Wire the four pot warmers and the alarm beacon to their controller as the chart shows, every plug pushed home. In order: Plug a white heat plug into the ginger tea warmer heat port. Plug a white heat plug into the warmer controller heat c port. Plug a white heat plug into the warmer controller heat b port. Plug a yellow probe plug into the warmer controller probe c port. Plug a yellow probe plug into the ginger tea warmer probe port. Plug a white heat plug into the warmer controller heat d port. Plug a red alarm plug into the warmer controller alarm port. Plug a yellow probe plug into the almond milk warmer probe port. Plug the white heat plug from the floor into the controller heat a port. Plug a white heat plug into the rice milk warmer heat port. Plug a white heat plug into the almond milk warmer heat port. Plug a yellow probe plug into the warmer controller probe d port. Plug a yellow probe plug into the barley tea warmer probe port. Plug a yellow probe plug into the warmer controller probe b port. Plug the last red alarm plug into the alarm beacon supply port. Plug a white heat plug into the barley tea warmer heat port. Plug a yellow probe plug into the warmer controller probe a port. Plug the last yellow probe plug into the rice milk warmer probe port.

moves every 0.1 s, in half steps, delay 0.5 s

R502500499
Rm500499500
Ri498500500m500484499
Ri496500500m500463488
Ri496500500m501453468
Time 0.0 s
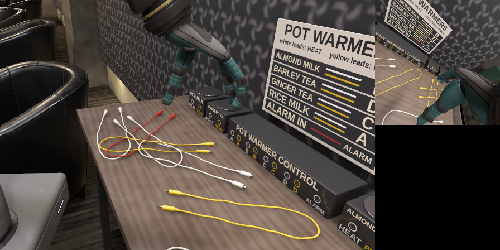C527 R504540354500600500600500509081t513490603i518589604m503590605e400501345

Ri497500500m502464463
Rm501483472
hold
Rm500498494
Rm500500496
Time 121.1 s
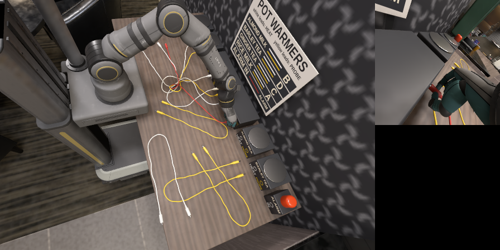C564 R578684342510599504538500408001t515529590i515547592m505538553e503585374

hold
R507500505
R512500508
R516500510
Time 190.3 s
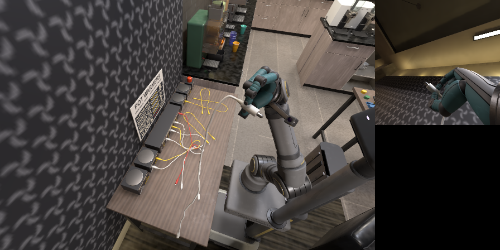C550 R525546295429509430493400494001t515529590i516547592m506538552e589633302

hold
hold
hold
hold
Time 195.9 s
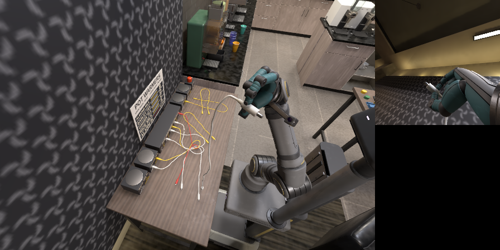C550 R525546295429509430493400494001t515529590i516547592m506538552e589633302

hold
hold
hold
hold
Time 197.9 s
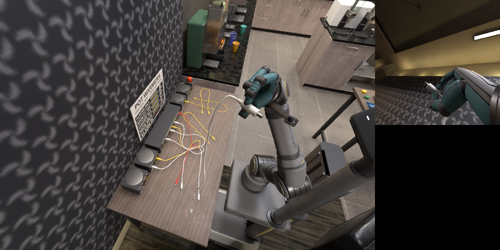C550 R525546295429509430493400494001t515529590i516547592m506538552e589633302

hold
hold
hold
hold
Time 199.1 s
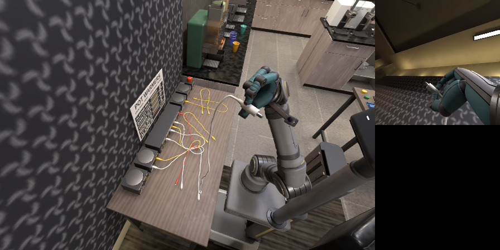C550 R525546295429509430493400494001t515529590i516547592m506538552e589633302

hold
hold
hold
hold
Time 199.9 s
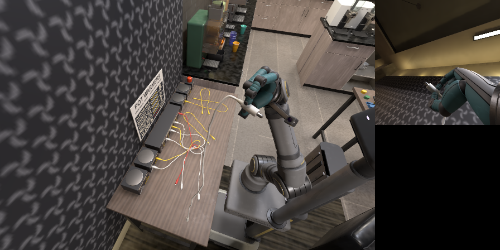C550 R525546295429509430493400494001t515529590i516547592m506538552e589633302

hold
hold
hold
hold
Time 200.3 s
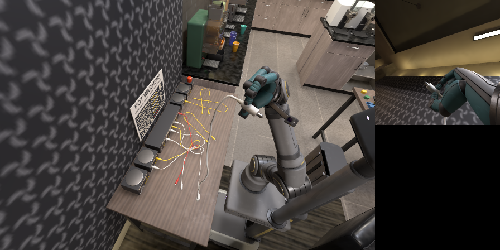C550 R525546295429509430493400494001t515529590i516547592m506538552e589633302

hold
hold
hold
hold
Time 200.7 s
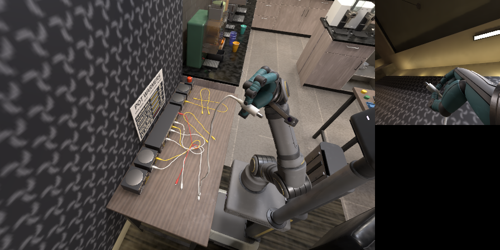C550 R525546295429509430493400494001t515529590i516547592m506538552e589633302

hold
hold
hold
hold
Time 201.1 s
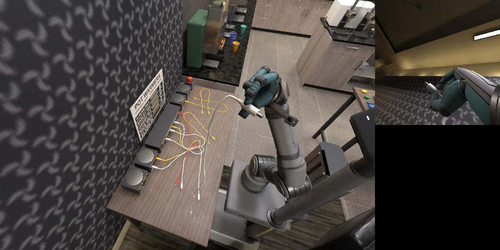C550 R525546295429509430493400494001t515529590i516547592m506538552e589633302

hold
hold
hold
hold
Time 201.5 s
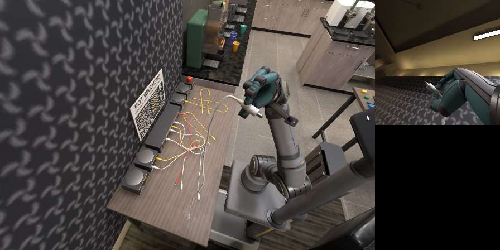C550 R525546295429509430493400494001t515529590i516547592m506538552e589633302

hold
hold
hold
hold
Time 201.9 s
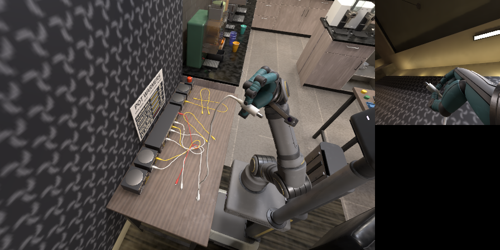C550 R525546295429509430493400494001t515529590i516547592m506538552e589633302

hold
hold
hold
hold
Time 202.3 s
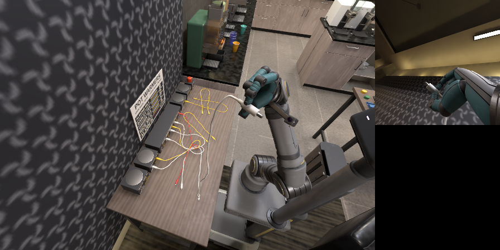C550 R525546295429509430493400494001t515529590i516547592m506538552e589633302

hold
hold
hold
hold
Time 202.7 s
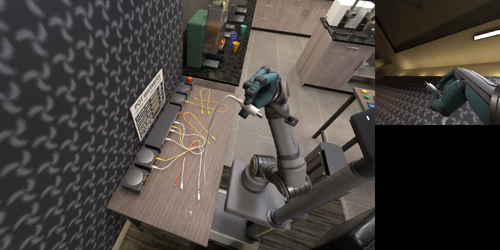C550 R525546295429509430493400494001t515529590i516547592m506538552e589633302

hold
hold
hold
hold
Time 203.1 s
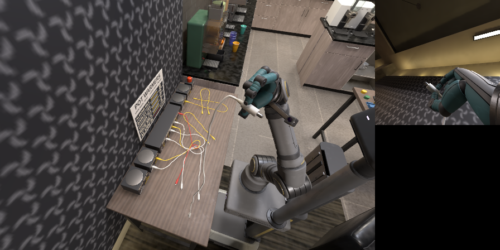C550 R525546295429509430493400494001t515529590i516547592m506538552e589633302

hold
hold
hold
hold
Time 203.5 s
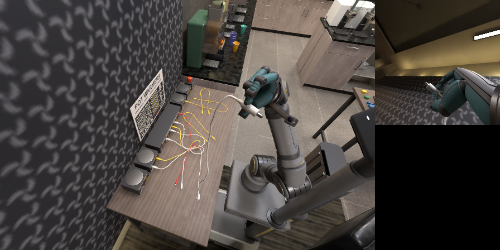C550 R525546295429509430493400494001t515529590i516547592m506538552e589633302

hold
R497506503501500497500
R495514504
R493522504503500497500
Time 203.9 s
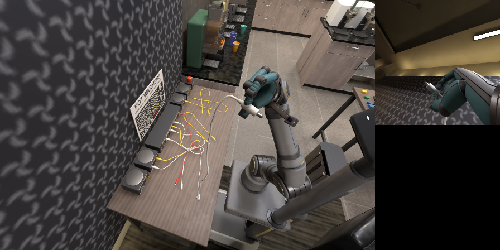C550 R525546295429509430493400494001t515529590i516547592m506538552e589633302

R493528504503500497500
R493528504503500497500
R494526506503500495500
R493522504e497510491
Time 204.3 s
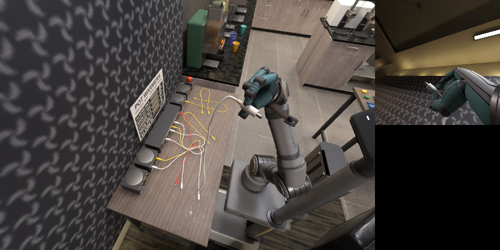C550 R525548295429510430492400494001t515529590i516547592m506538552e589633301

R493520504503500497500
R493518504
R493516504503500497500
R493514504
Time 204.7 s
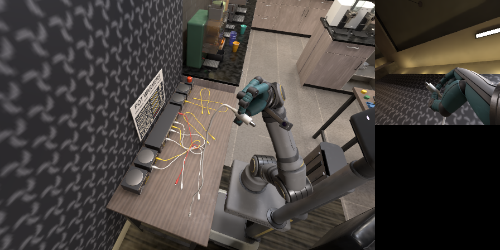C550 R524552296430512430491401492001t515529590i516547592m506538552e590635299

R493514504501500497500
R493514504501500497500
R494514506
R494514506501500497500
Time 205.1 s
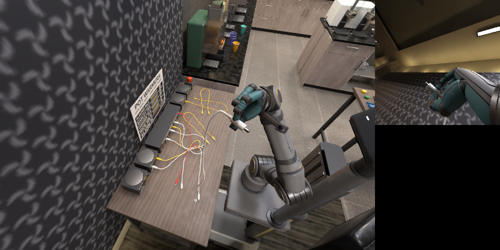C550 R522556296430515430489401490001t515529590i516547592m506538552e590636298

R493516504501500497500
R493516504503500497500
R493516504t501515494i504483485
R491514505501500497500
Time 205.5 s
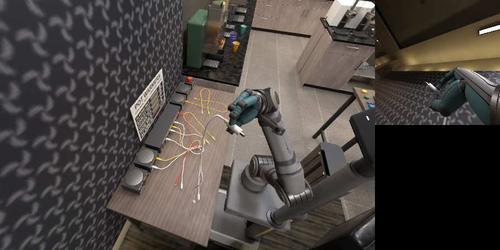C550 R522559296430516430487401490001t515529590i516547592m506538552e590637297

R491514505501500497500
R489516506e492506494
R489518506501500497500
R487518504503500497500
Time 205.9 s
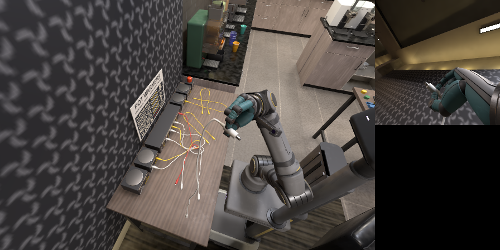C550 R520562296430518431486402488001t515529591i516547592m506538552e590637296

R485518505503500497500
R485520507503500497500
R483524506503500495500
R483528506
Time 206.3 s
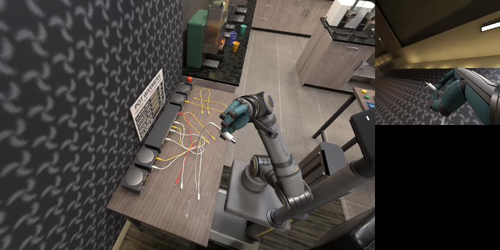C550 R519566296431520431484402487001t515528591i516547592m506538552e590639295

R483530506503502497500
R483528506503500497500
R485524505503500495500e492508494
R489516506
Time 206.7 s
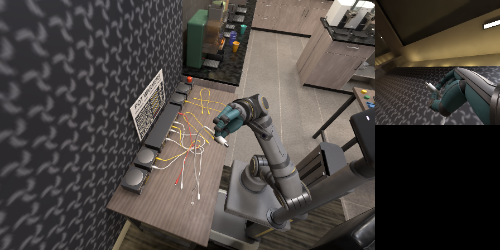C550 R516569297431523431483403486001t515528591i516547592m506538552e589639295

hold
hold
hold
hold
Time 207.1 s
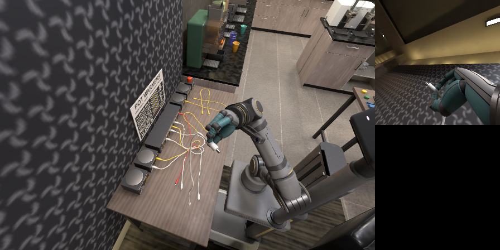C550 R513575297432525432480403484001t515528591i516547592m506538552e589640294

hold
hold
hold
hold
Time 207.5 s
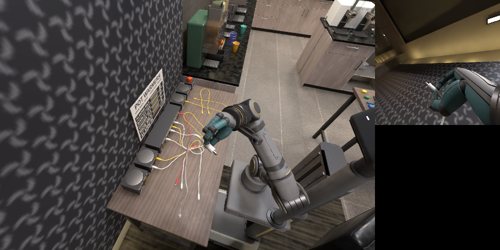C550 R513576297432526432479403484001t515528591i516547592m506538552e588641293

hold
hold
hold
hold
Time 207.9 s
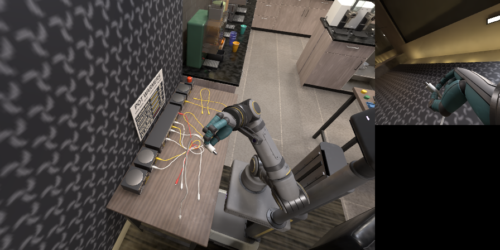C550 R513576297432526432479403484001t515528591i516547592m506538552e588641293

hold
hold
hold
hold
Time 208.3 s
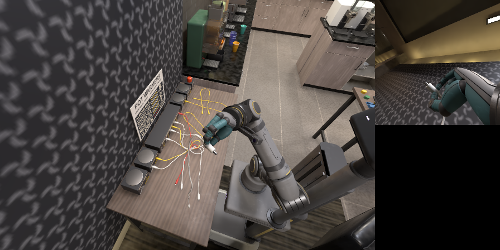C550 R513576297432526432479403484001t515528591i516547592m506538552e588641293

hold
hold
hold
hold
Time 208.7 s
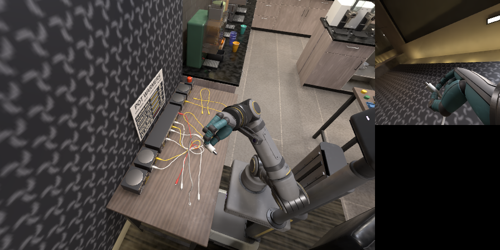C550 R513576297432526432479403484001t515528591i516547592m506538552e588641293

hold
hold
hold
hold
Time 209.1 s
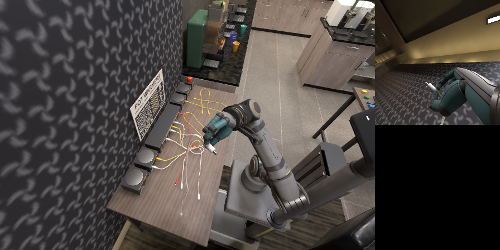C550 R513576297432526432479403484001t515528591i516547592m506538552e588641293

hold
hold
hold
hold
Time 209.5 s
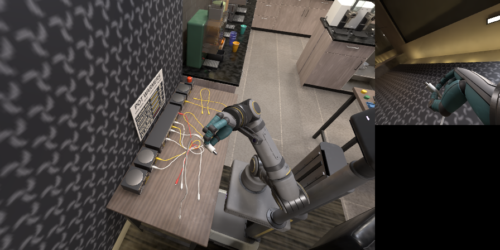C550 R513576297432526432479403484001t515528591i516547592m506538552e588641293

hold
hold
hold
hold
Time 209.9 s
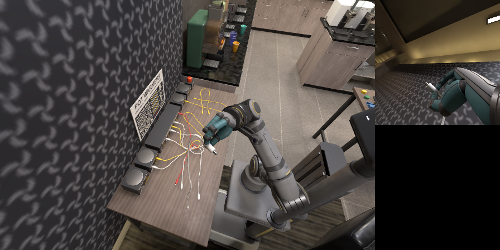C550 R513576297432526432479403484001t515528591i516547592m506538552e588641293

hold
hold
hold
hold
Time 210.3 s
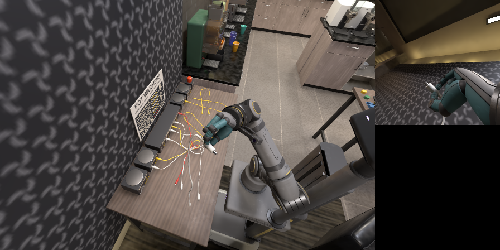C550 R513576297432526432479403484001t515528591i516547592m506538552e588641293

hold
hold
hold
hold
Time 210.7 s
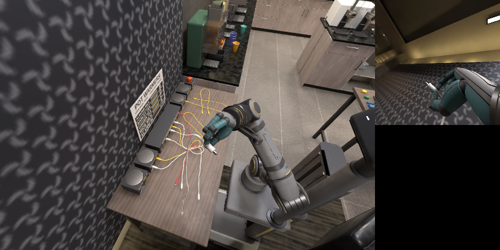C550 R513576297432526432479403484001t515528591i516547592m506538552e588641293

hold
hold
hold
hold
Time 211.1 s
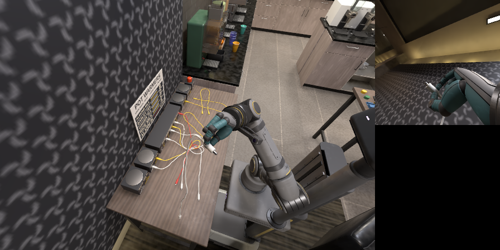C550 R513576297432526432479403484001t515528591i516547592m506538552e588641293

hold
hold
hold
hold
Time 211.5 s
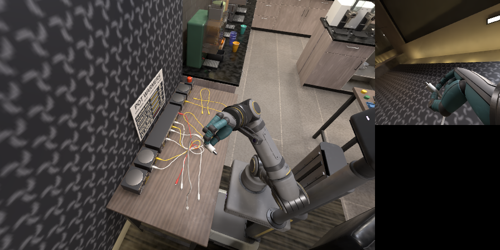C550 R513576297432526432479403484001t515528591i516547592m506538552e588641293

Rt501516492i504483486
hold
hold
hold
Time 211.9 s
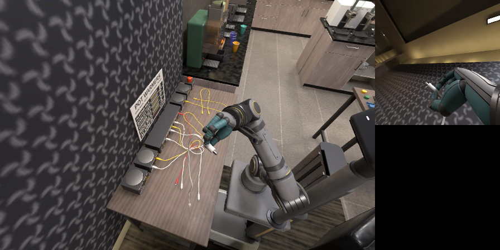C550 R513576297432526432479403484001t515528591i516547592m506538552e588641293

hold
hold
hold
hold
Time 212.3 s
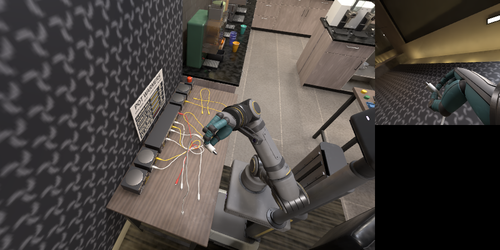C550 R513576297432526432479403484001t515528591i516547592m506538552e588641293

hold
hold
hold
hold
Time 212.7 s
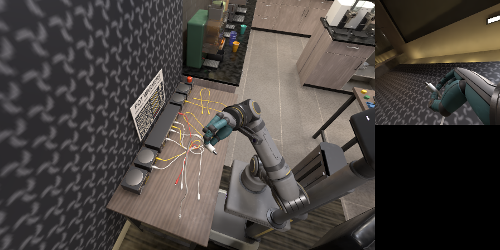C550 R513576297432526432479403484001t515528591i516547592m506538552e588641293

hold
hold
R495504504
R491510503502500499500
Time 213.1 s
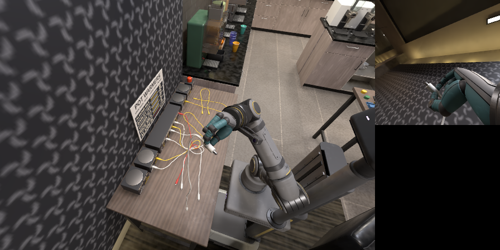C550 R513576297432526432479403484001t515528591i516547592m506538552e588641293

R482520504503500497500
R473528502503500495500
R465542501504500494500
R456552500508500491500
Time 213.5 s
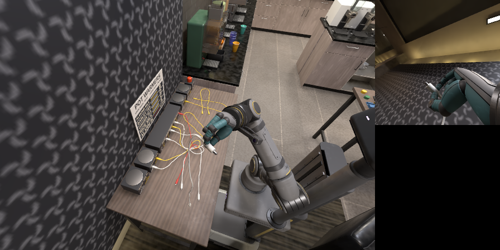C550 R512576297432526432479403484001t515528591i516547592m506538552e588641293

R446566497511500488500e477512495
R439576493511500484500e471514495
R430584492515502480500e469518495
R425588491518506477500e467518496
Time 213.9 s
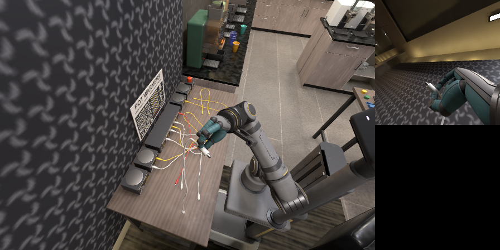C550 R508581297432529432477404482001t515528591i516547592m506538552e587641293

R420590495519514475500e468526492
R418592500519524475500e468534485
R416592509518534473500e469540483
R417592517518540471500e469544483
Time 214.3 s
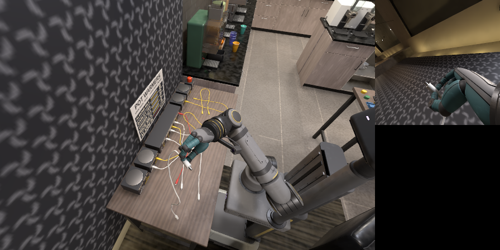C550 R496597295436542436467409474001t515528591i516547592m506538552e583644292

R421592530515544468500e468544487
R428592543512548467500e476534491
R440590554511552465500e485522494
R451590562509554463500e492512496
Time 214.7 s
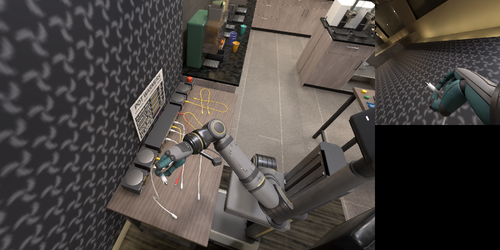C550 R482613295436558449451419470001t515528591i516547592m506538552e576649290

R466590568505556463500e501504497
R477592571500560462500e501504497
R490592573498562463500e499506498
R497592573496562463500e491510499
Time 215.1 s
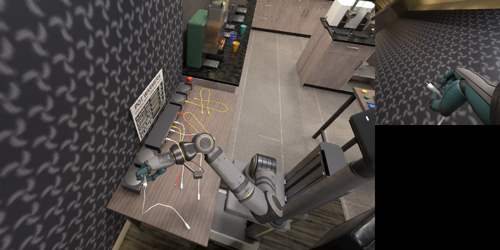C550 R469631302439575473427434482001t515528591i516547592m506538552e572656288

R502592575493564465500e489504504
R507592578489566468500e481506506
R510592581486566471500e473512509
R512592582485566473500e466512513
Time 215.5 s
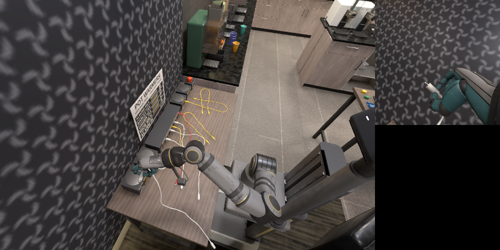C550 R464651317456590496411457515001t515528591i516547591m506538552e571657288

R516594585484566476500e463512516
R518594587483566480500e459508522
R519594589482564485500e459508524
R517594591484562489500e457508529
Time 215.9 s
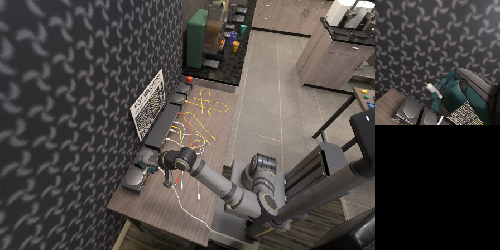C550 R465667329473596503416475549001t515528591i516546591m506538552e568658289

R519596595487560492500e458508531
R519596595490560495500e458510533
R521594596496558499500e460512532
R523594596500556500500e459512537
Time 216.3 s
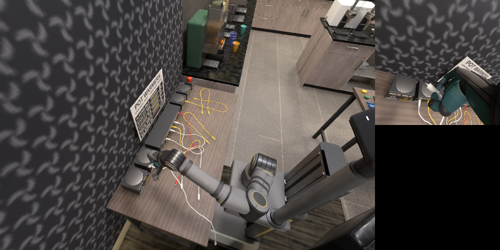C550 R469687347488599499446494584001t515528591i516546591m506538552e561660293

R524596593500552500500e457514542
R526596592500548500500e457518544
R529596589500546500500e457520548
R533594588500542500500e460520551
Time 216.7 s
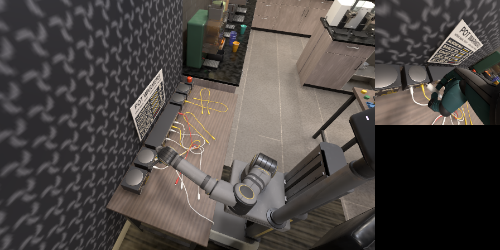C550 R473705364490599498481500598001t515528591i516547591m506538552e553661299

R533590582500536500500e463522552
R535586575500530500500e468520551
R531576563500522500500e477520539
R530566551e482520529
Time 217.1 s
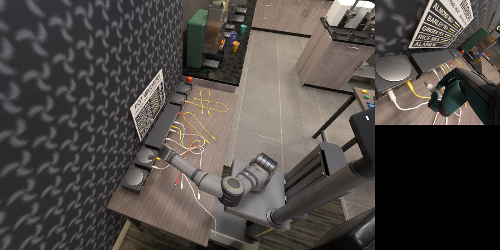C550 R478724381490599501512500599001t515528591i516547591m506538552e545664307

R524552541502506499500e487520519
R520542529e492516513
R515530520501500502500e494512508
R511520513
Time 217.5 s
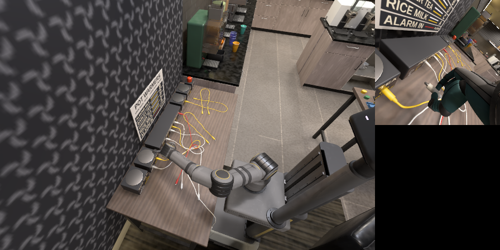C550 R483738393490599502529500596001t515528591i516547591m506538552e539668316

hold
hold
R501500502t500516492i504484487
hold
